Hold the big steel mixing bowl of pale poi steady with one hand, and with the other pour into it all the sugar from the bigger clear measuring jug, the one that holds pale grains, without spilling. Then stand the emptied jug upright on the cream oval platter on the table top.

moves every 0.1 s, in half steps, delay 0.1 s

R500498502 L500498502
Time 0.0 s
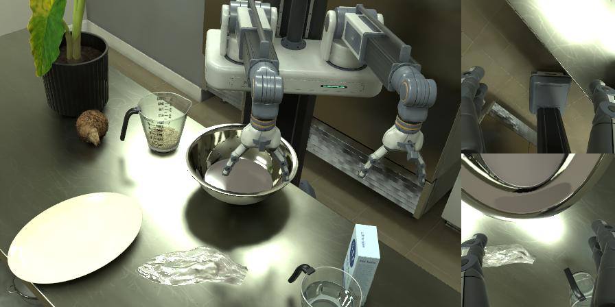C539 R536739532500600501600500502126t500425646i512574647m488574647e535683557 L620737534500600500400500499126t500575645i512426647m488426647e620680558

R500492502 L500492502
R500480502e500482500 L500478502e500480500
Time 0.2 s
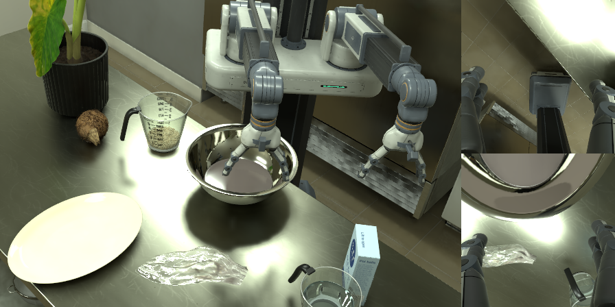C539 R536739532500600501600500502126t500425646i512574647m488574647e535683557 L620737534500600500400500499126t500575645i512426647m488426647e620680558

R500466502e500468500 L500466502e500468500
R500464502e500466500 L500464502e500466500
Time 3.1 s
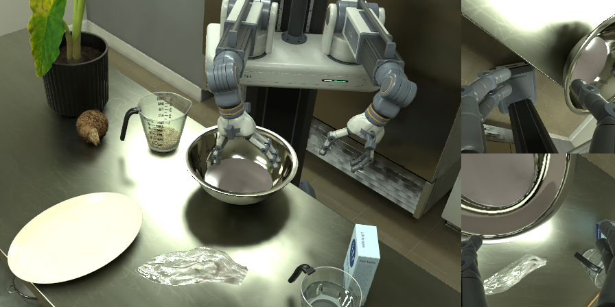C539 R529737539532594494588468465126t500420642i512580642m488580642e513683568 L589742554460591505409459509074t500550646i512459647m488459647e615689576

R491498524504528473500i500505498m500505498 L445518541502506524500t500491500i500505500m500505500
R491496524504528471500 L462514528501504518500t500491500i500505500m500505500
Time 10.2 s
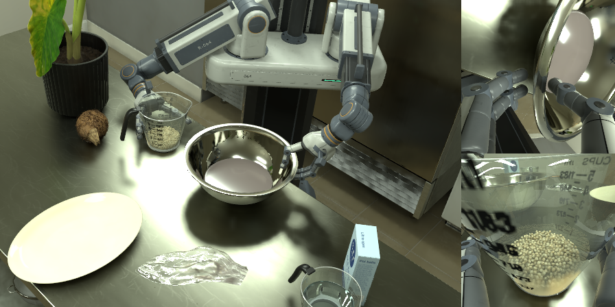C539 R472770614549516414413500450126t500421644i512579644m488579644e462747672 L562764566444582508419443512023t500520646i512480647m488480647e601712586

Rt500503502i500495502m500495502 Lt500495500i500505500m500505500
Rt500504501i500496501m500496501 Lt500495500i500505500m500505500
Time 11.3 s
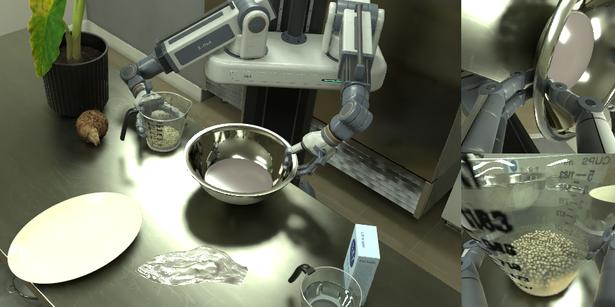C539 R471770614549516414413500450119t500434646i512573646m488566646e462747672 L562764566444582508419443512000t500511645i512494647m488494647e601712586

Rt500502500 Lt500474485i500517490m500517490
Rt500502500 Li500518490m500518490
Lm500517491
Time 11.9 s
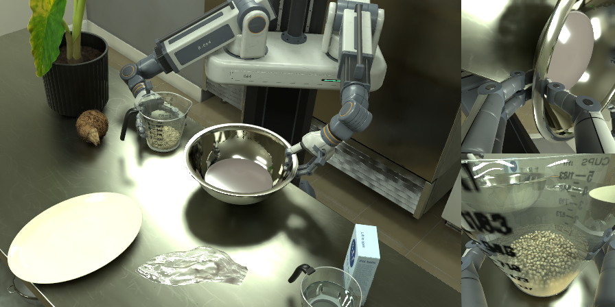C539 R471769614549516414413500450116t500436646i512572646m488566647e462747672 L562764566444582508419443513000t500508645i512495646m488495646e601712586

R489478455498506502500t500528502i500476505m500477503
R487482429497510505500t500529501m500478502
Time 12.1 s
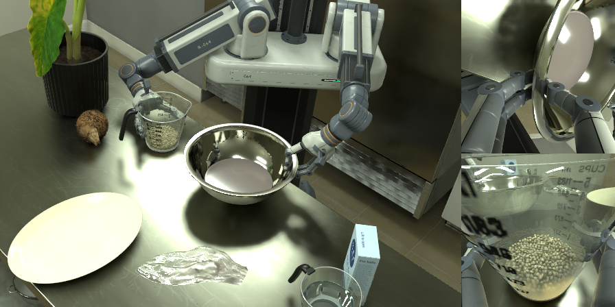C539 R470767611548516414413500451111t500437647i512568648m488563647e462746671 L562764566444582508419443513000t500508645i512495646m488495646e601712586

R488488409495512507500t500530501
R487494397493512507500m500479502
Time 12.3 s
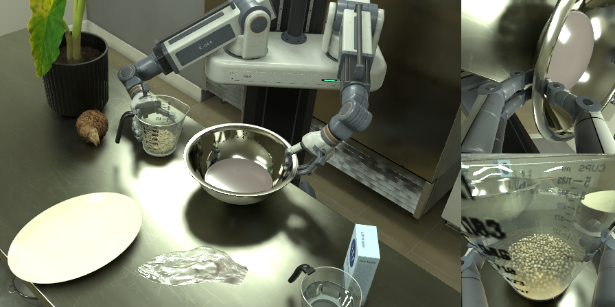C539 R468766603545516412411498454110t500438647i512567648m488562648e462745666 L562764566444582508419443513000t500508645i512495646m488495646e601712586

R486494391492510511500
R484486393492506515500m500478502 L502496500500500502500
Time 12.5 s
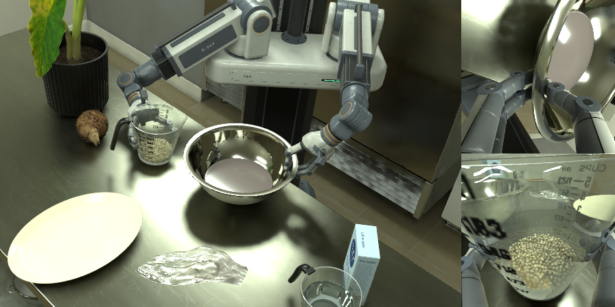C539 R467766592541515410410494457110t500438647i512568648m488562648e462745659 L562764566444582508419443513000t500508645i512495646m488495646e601712586

R481468404491498522500
R482452418492490527500
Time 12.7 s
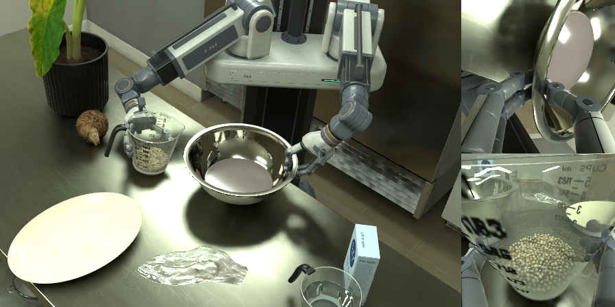C539 R465765581540515409410488459110t500438647i512568648m488562648e461745650 L562764566444582508419443512000t500508645i512494646m488494646e601712586

R485438444492482527500
R495432468494474527500
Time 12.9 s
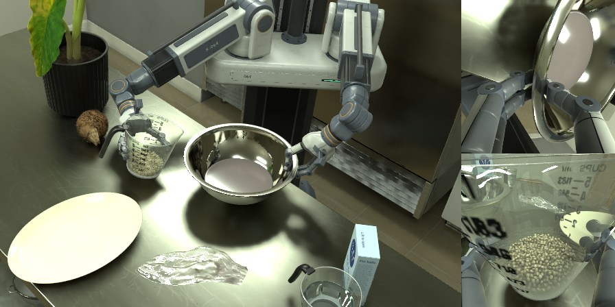C539 R464761575541516410412481456110t500438647i512568648m488562648e458742642 L562764566443582508419443512000t500508645i512494646m488494646e601712586

R504430485494470525500
R513430492493470523500
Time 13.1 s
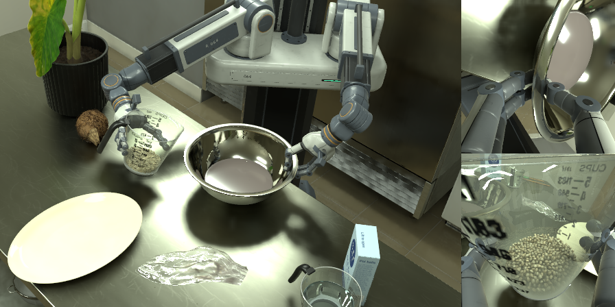C539 R463753570550520415421469447110t500438647i512568648m488562648e453736637 L562764566443582508419443512000t500508645i512494646m488494646e601712586

R522434497493470519500
R530438496491468520500
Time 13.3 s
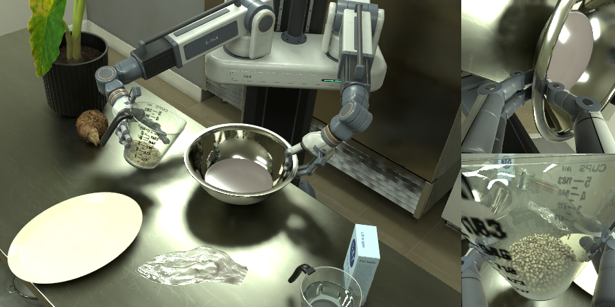C539 R465747570557522421430462439110t500438647i512568648m488562648e450729633 L562764566443582508419443512000t500508645i512494646m488494646e601712586

R537444492491466520500
R545448489491466518500
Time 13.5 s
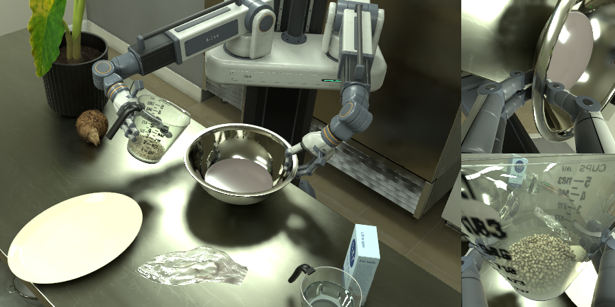C539 R468741569564524427440456433110t500438647i512568648m488562648e449723630 L562764566443582508419443512000t500508645i512494646m488494646e601712586

R554454484488466516500
R561460477486468516500
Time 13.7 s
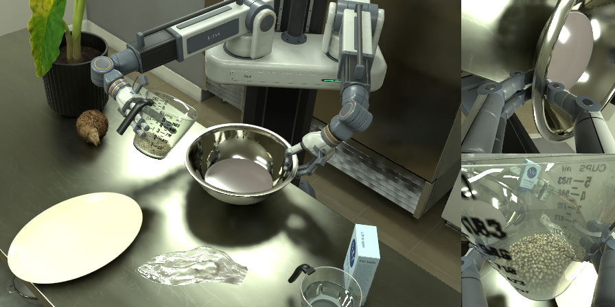C539 R471737568569526433449452429110t500438647i512568648m488562648e449718625 L562764566443582508419443512000t500508645i512494646m488494646e601712586

R572468465486468514500
R581476458484468513500
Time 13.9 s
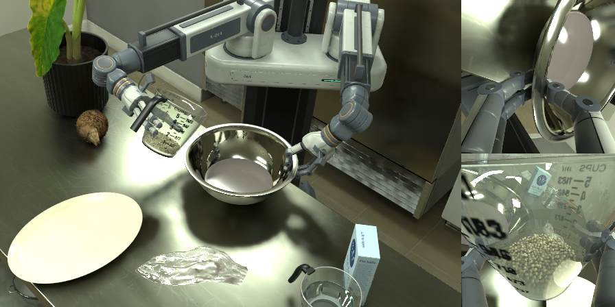C539 R479733565576528442463444425110t500438647i512568648m488562648e450714619 L562764566444582508419443512000t500508645i512494646m488494646e601712586

R587486448482468513500
R588494442481472511500
